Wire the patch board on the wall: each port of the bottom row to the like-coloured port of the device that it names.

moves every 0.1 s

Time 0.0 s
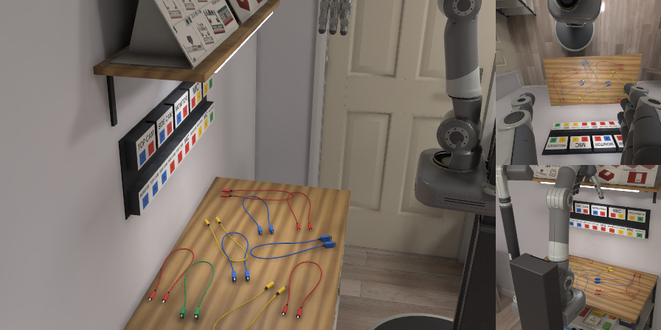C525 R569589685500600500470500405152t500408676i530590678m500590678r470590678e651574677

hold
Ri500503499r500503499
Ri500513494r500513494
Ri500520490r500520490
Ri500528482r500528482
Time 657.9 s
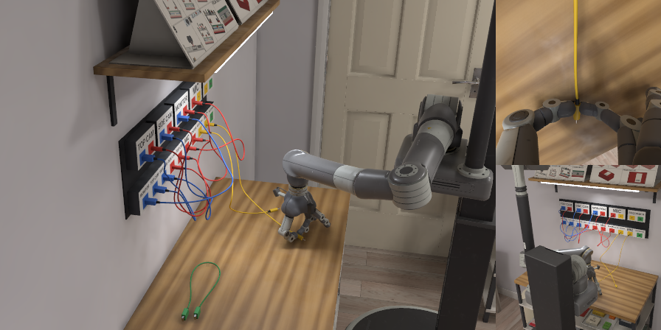C525 R546766676504600506573493568003t500484656i530616664m500511658r470616664e611681602

R500478500i500492506r500492506
R500476501i500492505r500492505e500490498
R500478501i500492505r500492505
R500485500i500492505r500492505
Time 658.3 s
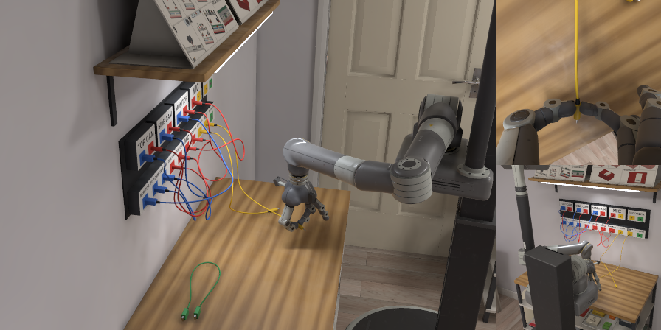C525 R546756676504600506573493568003t500484656i530607670m500511659r470607670e611676601

R500492500i500492505r500492505
Ri500492505r500493504
hold
R500500500
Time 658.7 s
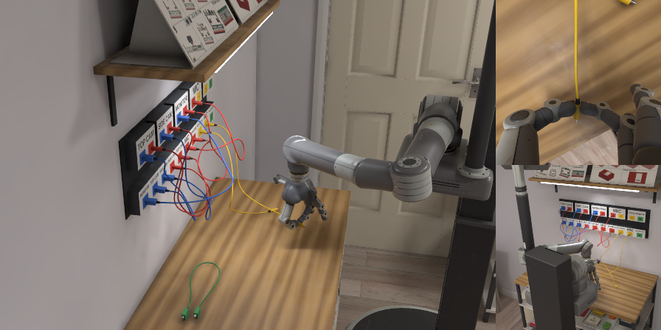C525 R546755676504600507573493568003t500484656i530599675m500511659r470599675e611675601

hold
Rr500498501
R500497500
R500493500
R500483501499502501500
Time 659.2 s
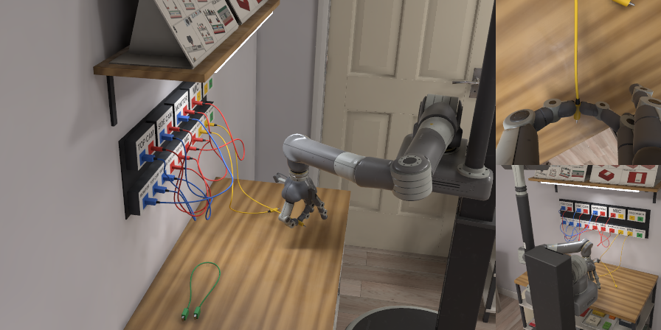C525 R546753676504600506573493568003t500484656i530598675m500511659r470598675e611674601

R500474502498505501500
R500467504496512502500e491472502
R499464506493519503500
R500462509489526504500
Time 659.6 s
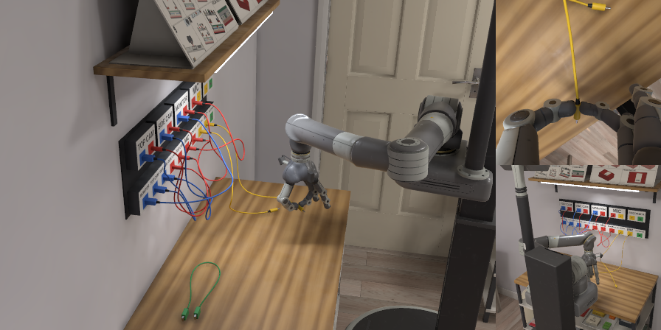C525 R545738678500600497587501550003t500484656i530598675m500511659r470598676e607662602

R499462511487531504500e477448518
R499462512485533502500e477447522
R499462511484533500500e479444527
R498462511483532498500e481444532
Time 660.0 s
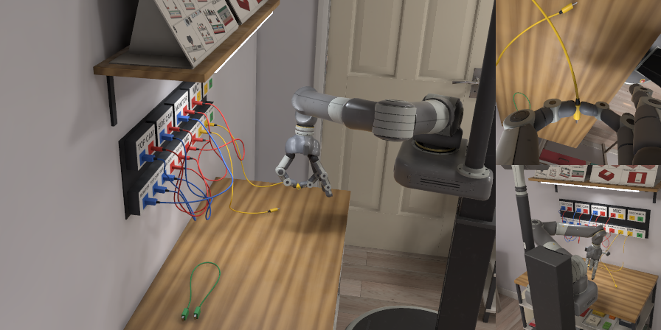C525 R545721682491597477600510500003t500484656i530598675m500511659r470598676e598638611

R498462511483532497500
R495463512482531495500
R492463512481530493500
R487462514480530492500e492453548
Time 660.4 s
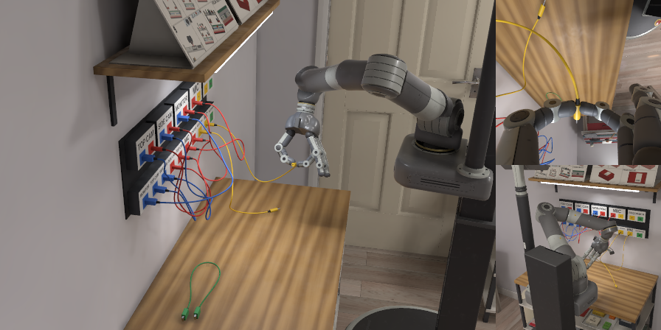C525 R542704687482589457588495453003t500484656i530598675m500511659r470598676e593613629

R483462514480529491500
R478463515479528489500
R474462516478527488500
R471462517478526486500e498472555
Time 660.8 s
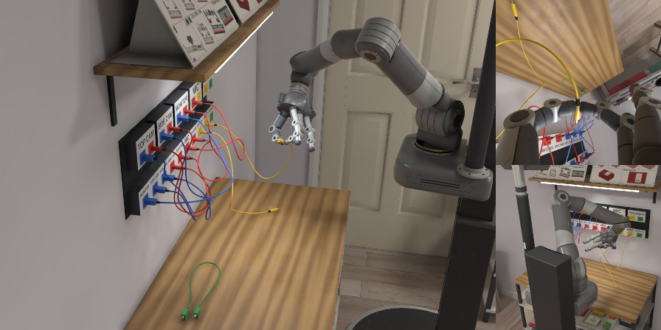C525 R531687694474575440558462428003t500484656i530598675m500511659r470598676e591596653

R470463517477525485500e498479553
R469464516476524484500e499484554
R468463517476522483500e499488551
R468465517477519483500
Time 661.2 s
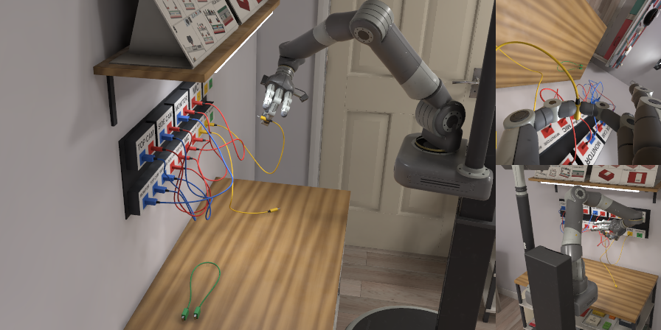C525 R517670701468559426519427434003t500484656i530598675m500511659r470598676e591588676

R467469515479517484500
R466475513482513486500
R464481512486510490500
R462489511491506494500
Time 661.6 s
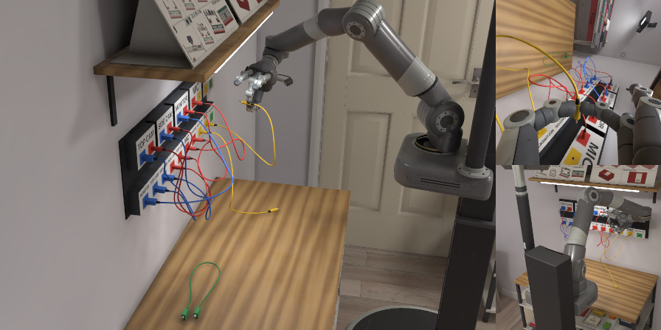C525 R502660706465547419493412453003t500484656i530598675m500511659r470598676e588590692

R462495509495503497500e482520518
R465499507498502499500e482521513
R468501506499501500500e484520511
R475501505
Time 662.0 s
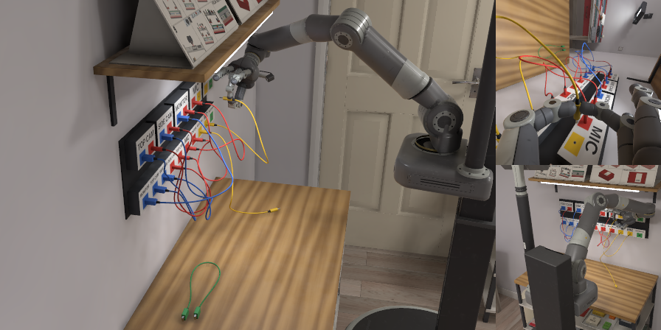C525 R487658710465545418490411456003t500484656i530598675m500511659r470598676e581598700

R482502503
R490502501
R496501500
R499501500
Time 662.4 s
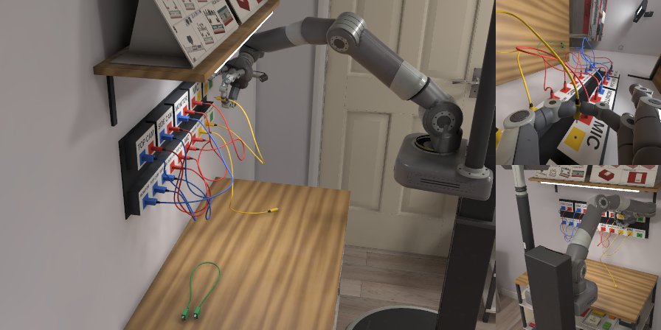C525 R483659710464545418490411456003t500484656i530598675m500511659r470598676e578602703

hold
hold
hold
hold
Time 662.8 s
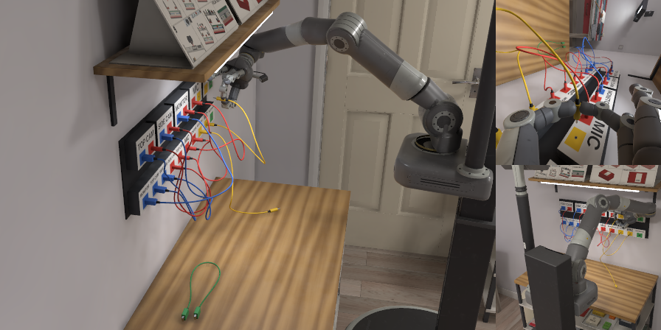C525 R483659710464545418490411456003t500484656i530598675m500511659r470598676e578602702

R498500500
R494500501500501500500
R489500502
R484500503500501500500
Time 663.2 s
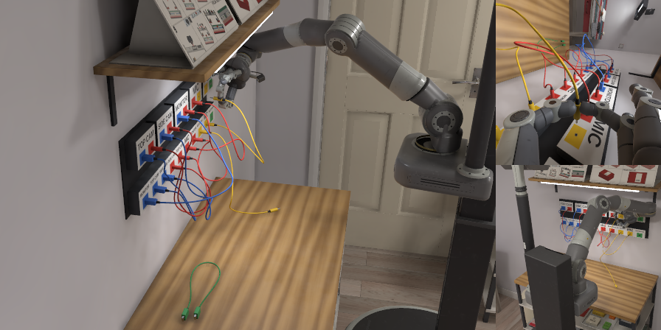C525 R480659711463545418490411456003t500484656i530598675m500511659r470598676e577603703

R483500503
R484500503500501500500
R488500503
R491500502
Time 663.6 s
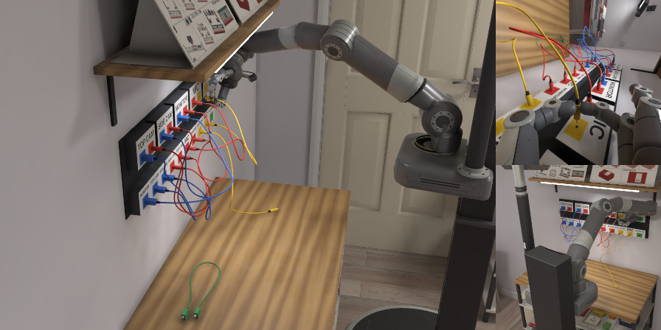C525 R473659712463545419489411456003t500484656i530598675m500511659r470598676e574608707

R492500502
R492499502500501501500
R494499502
R496499503
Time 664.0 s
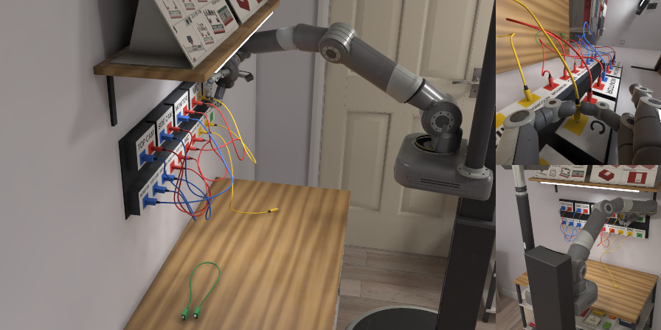C525 R471659713462545419490411456003t500484656i530598675m500511659r470598676e573611708

R497498504
R498498505
R499498505
R499498504
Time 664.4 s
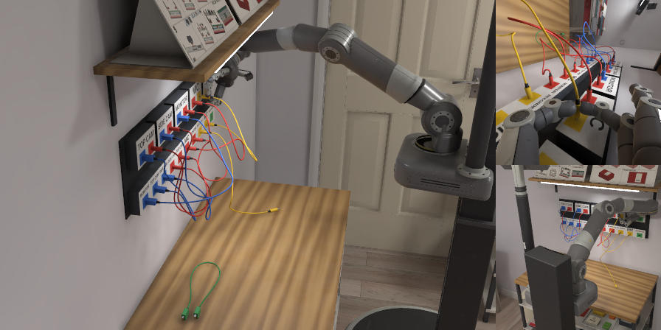C525 R470658714462545419490411456003t500485656i530598675m500511659r470598676e573612710

hold
hold
R498499503
R497499503
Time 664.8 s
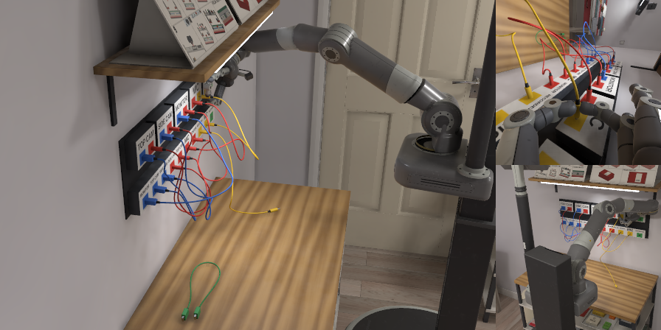C525 R470658714462545419490411456003t500485656i530598675m500511659r470598676e573612710

R496499503500501500500
R495500502
R495500502500502501500
R493500503
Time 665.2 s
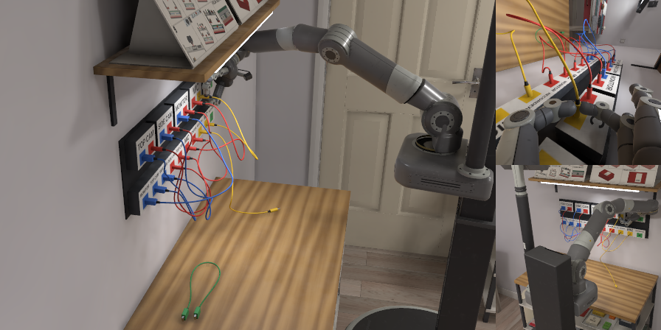C525 R469658715461545419490411456003t500485656i530598675m500511659r470598676e573612710

R493500502
hold
R494500502
hold
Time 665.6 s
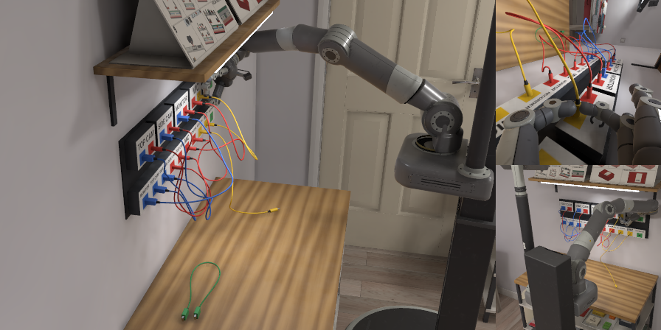C525 R469658715461545420490411456003t500484656i530598675m500511659r470598676e572613710

hold
hold
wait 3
R496500502
hold
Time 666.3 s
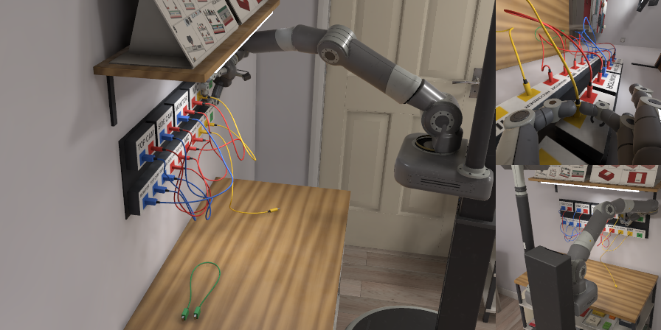C525 R468658715461545420490411456003t500485656i530598675m500511659r470598676e572613710

R495499503
R494499503
hold
hold
R494500503
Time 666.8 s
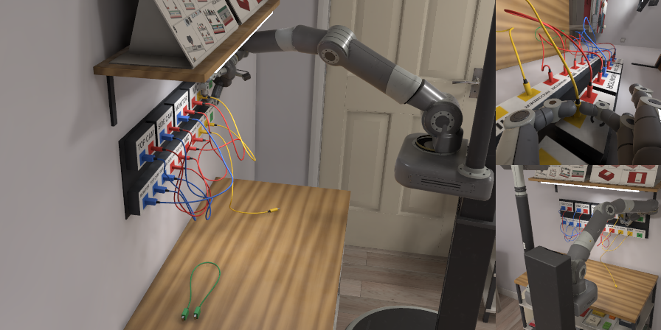C525 R468658715461545420489411456003t500485656i530598675m500511659r470598676e572614711

R493500503
hold
R492499503
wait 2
R497500501
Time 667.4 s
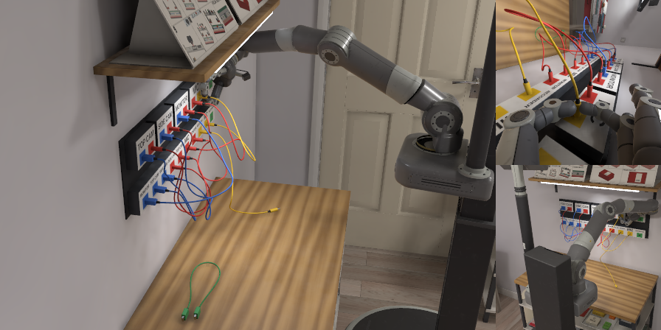C525 R468658715461545420489411456003t500485656i530598675m500511659r470598676e572614711

R501500500
R501500500
hold
hold
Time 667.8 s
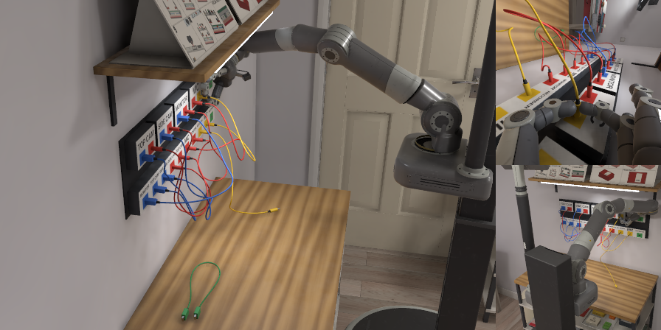C525 R468658715460544420489411456003t500485656i530598675m500511659r470598676e572612710

R501500501
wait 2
Rt500509495m500484491
Rt500499500m500499500
Rt500498500m500501500
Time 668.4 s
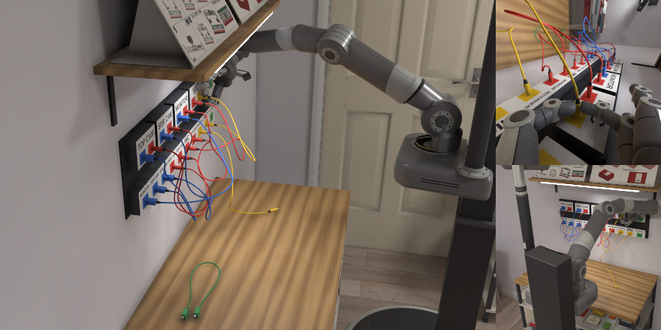C525 R468658715460544420489411456005t500483657i530598675m500512660r470598676e572612710

Rt500497500m500502500
Rt500497499m500503499
Rt500492500i500508496m500508499r500508496
Ri500515491m500510500r500516491
Rt500495501i500515491m500508500r500520487
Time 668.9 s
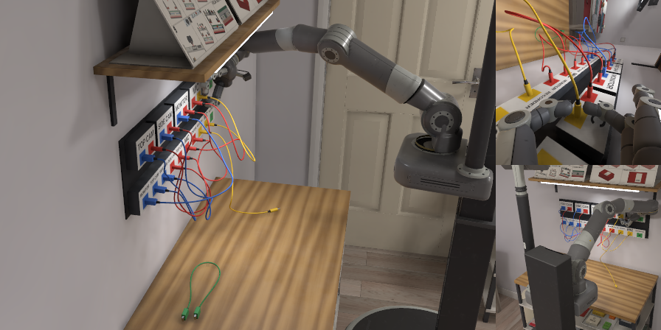C525 R468658715460544420489411456019t500477657i530605672m500519659r470605672e573612710

Ri500511492m500503500r500516489
Ri500510492r500509492
Ri500509493r500509493
Ri500509492r500506494
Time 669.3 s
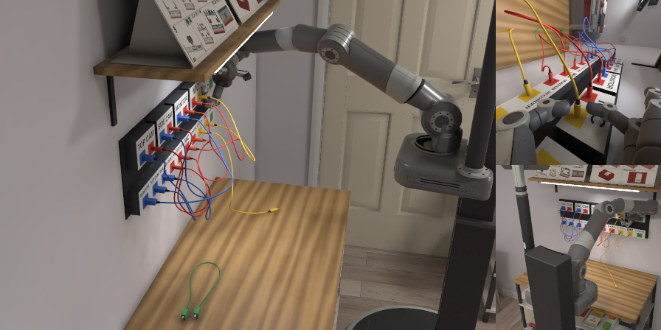C525 R468658715460544420489411456024t500475657i530618662m500523660r470620661e573612710

Ri500506495r500505496
hold
R501499500
R502498502
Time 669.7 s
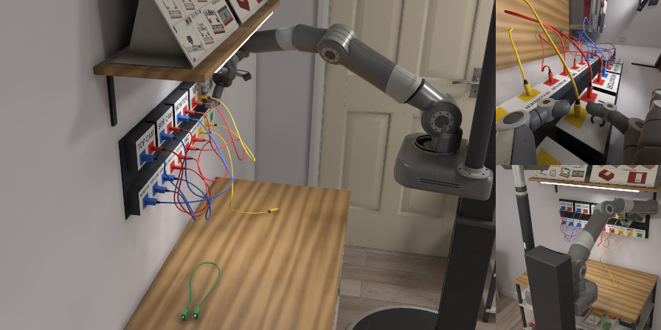C525 R468658715460544420489411456024t500475657i530625657m500523660r470625657e573612710

R504497506
R506494510
R511492514
R517492516e506493504
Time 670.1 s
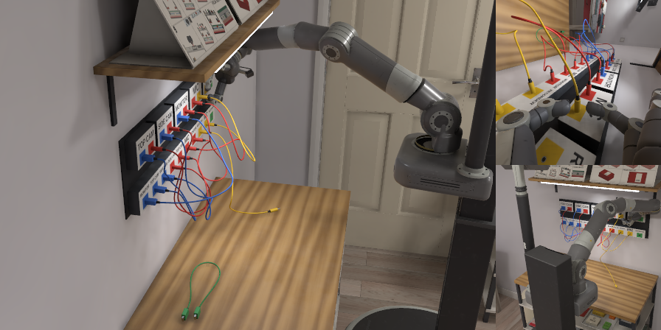C525 R471656719460544420489411456024t500475657i530624657m500522660r470625657e574611712

R526494518
R537498518
R545499517
R549501515
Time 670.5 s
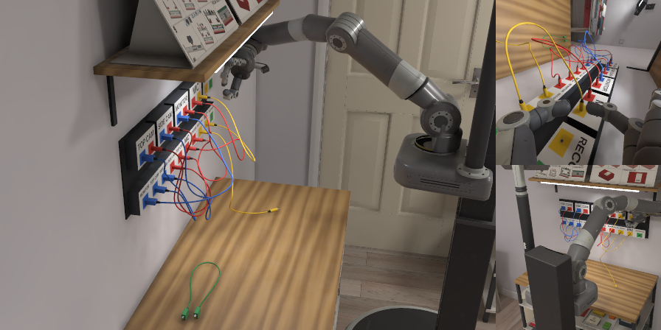C525 R486655726460544420490411456024t500475657i530624657m500522660r470625657e580602712

R553502511
R557504507e520476491
R557504503500500500500e520477488
R551504501499503502500e520478488
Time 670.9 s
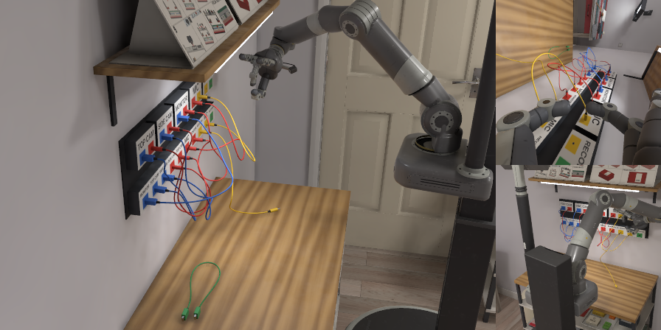C525 R510656730458544420490411456024t500475657i530624657m500522660r470625657e590591708

R535503499498509506500
R514502499496517512500
R495501502495525516500
R484502508495532517500e509490477
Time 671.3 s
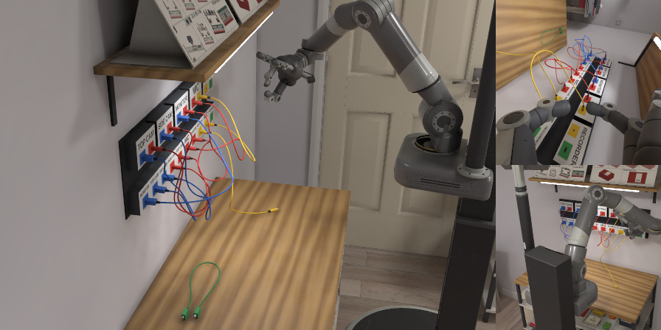C525 R517656731433530432495407464024t500475657i530624657m500522660r470625657e597583701

R482505515495537515500e507492474
R485509521495539511500e507493473
R492516526495540506500e505495472
R499524529495541502500e503498469
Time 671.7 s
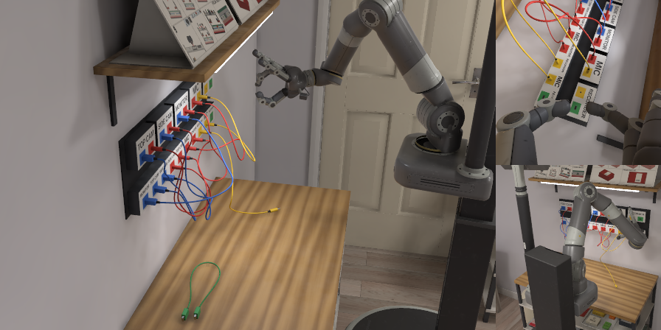C525 R511660740403512479494404474024t500475657i530624657m500522660r470625657e599581690

R506532529494541497500e501500465
R512540527493539492500e499504461
R518546522491537489500e497507458
R522550516490535486500e497510457
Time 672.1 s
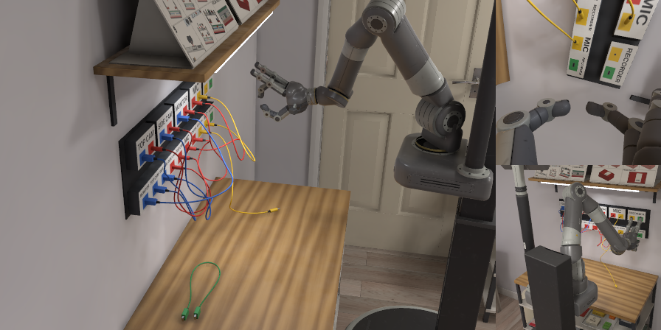C525 R514674752406520527477403490024t500475657i530624657m500522660r470625657e598582675

R524552510488532484500e497512458
R525554502486528483500e497513463
R525554496485525482500e497511474
R525555489483523481500e498505489
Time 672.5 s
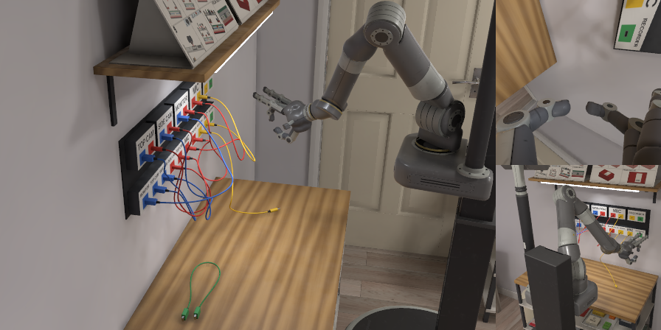C525 R528701756437551559456415527024t500475657i530624657m500522660r470625657e597587661

R525555482480521480500e495505498
R523556475477518480500
R521556467475517481500
R518554462473516482500
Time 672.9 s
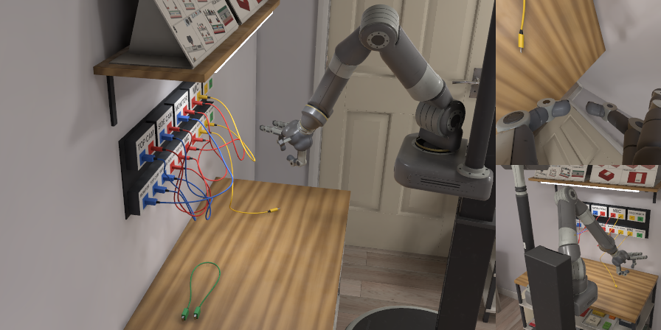C525 R540726745472582550449444565024t500475657i530624657m500522660r470625657e593590663

R512549458471514484500e481506540
R503543458472511488500e480509544
R491535463476508492500
R481527472482505495500
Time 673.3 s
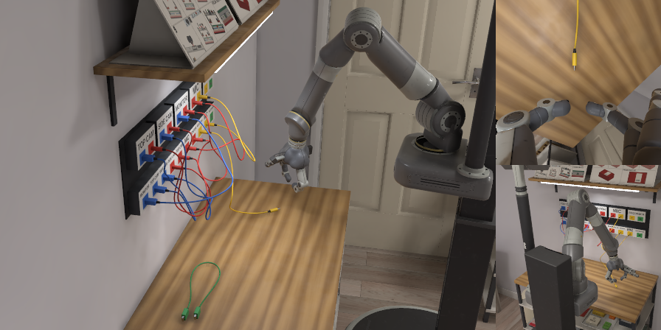C525 R542746727496598517455483588024t500475657i530624657m500522660r470625657e584595678

R473520484490503498500
R469515493495501500500
R469512497
R474510499
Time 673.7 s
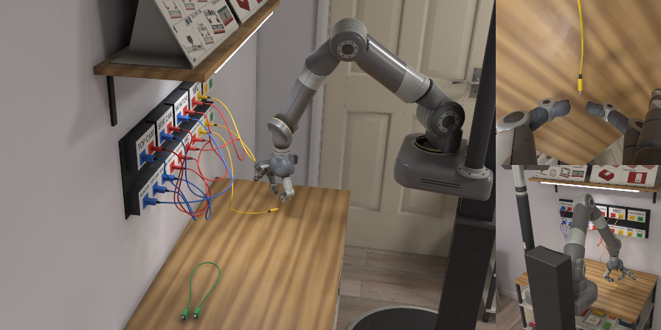C525 R530753722499600507457493590024t500475657i530624657m500522660r470625657e576603682

R483506499
R491502499
hold
R499500501500500500500
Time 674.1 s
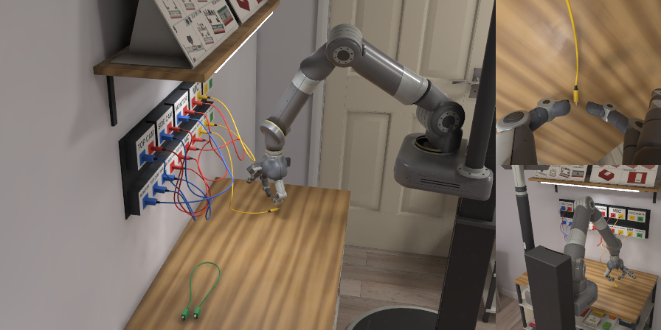C525 R525755722498600507457493590024t500475657i530624657m500522660r470625657e574606682

hold
R500500500
hold
R500502500
R500505500501499499500
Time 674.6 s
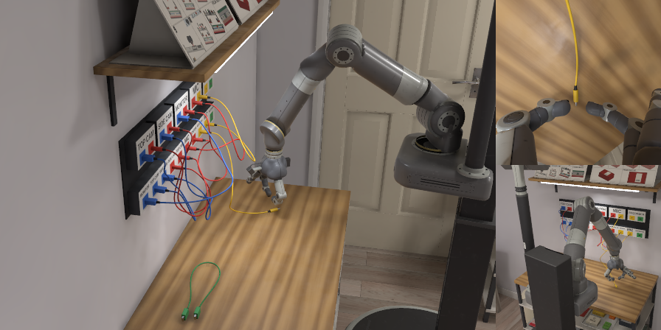C525 R525755722499600507457493590024t500475657i530624657m500522660r470625657e573607682

R500511499502497497500
R499515498502496495500
R499518499502497495500
R499518500502497497500
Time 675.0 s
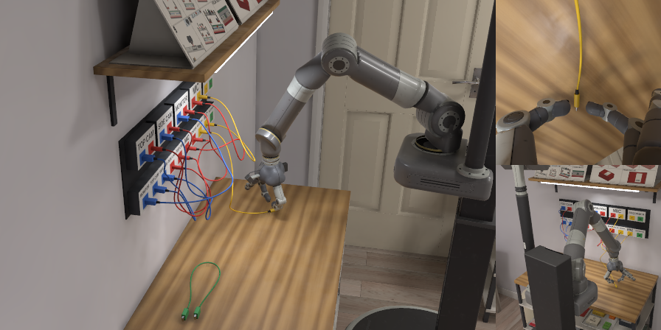C525 R525762722504599510452493588024t500475657i530624657m500522660r470625657e569614679

R500516500
R500514499
R501512500500500500500
R500510500
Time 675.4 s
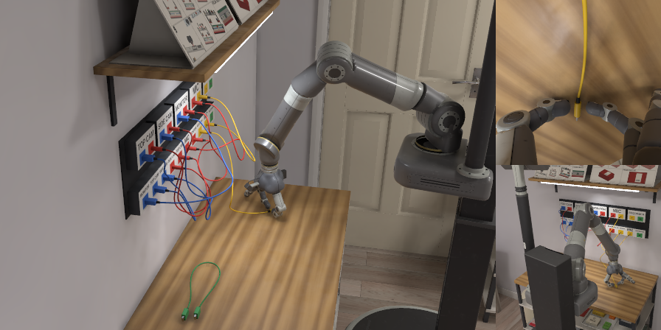C525 R525768721505599511451493587024t500475657i530624657m500522660r470625657e567619679

R500506500
R500504501t500500502m500500501
hold
R499504501t500499503
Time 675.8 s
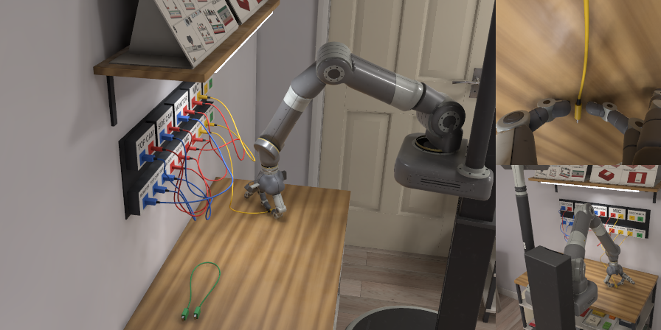C525 R525769721505599510451494587023t500476656i530624657m500522660r470625657e566619679

hold
Rt500499503
Rt500499504
hold
Rt500503503m500495500
Rt500504501
Rm500495500
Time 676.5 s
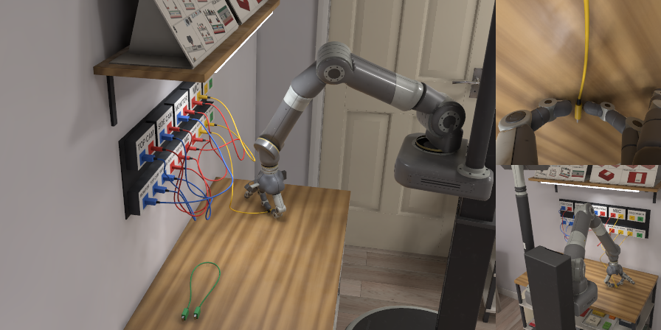C525 R525769721505599510451494587017t500478657i530624657m500518660r470625657e566619680

Rt500503501m500495500
Rm500495500
Rt500502501m500495500
Rt500502501m500495500
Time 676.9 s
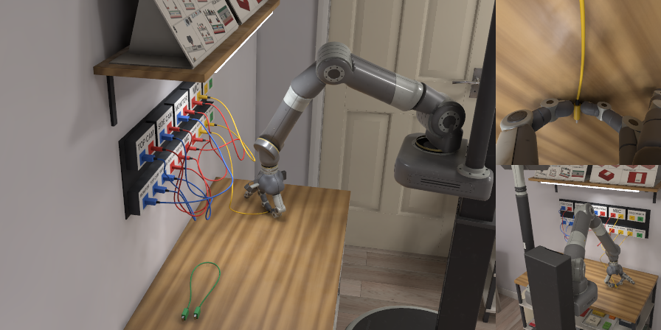C525 R525769721505599510451494587009t500481656i530624657m500513660r470625657e566619680

Rt500503501m500495500
Rm500500501
Rt500503499i500499501m500493496r500499501
Rt500510495i500496503m500482488r500496504
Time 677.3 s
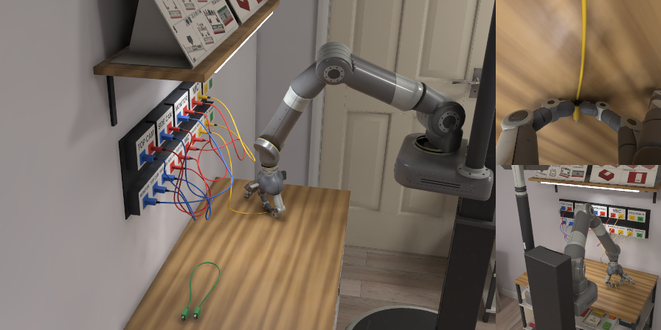C525 R525769721505599511451493587005t500482656i530624658m500511659r470624657e566619679

Rt500516491i500492507m500472480r500492507
Rt500516491m500473480r500491507
Rt500517491i500492506m500472481r500492506
Ri500492506r500492506
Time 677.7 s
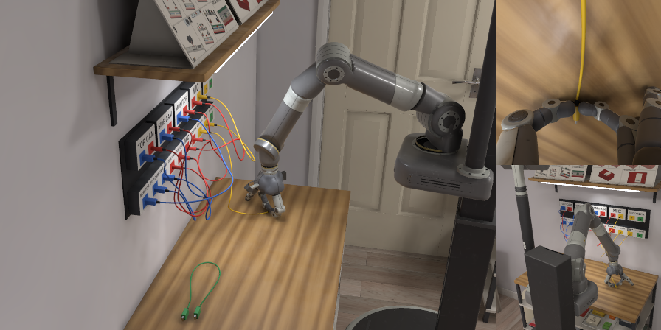C525 R525769721505599511451493587003t500483655i530616665m500509658r470614666e566619679

Rt500517491i500492506r500492505
Ri500492505m500472480r500492505
Ri500492505r500493505
R501503500500500499500i500494504r500492504
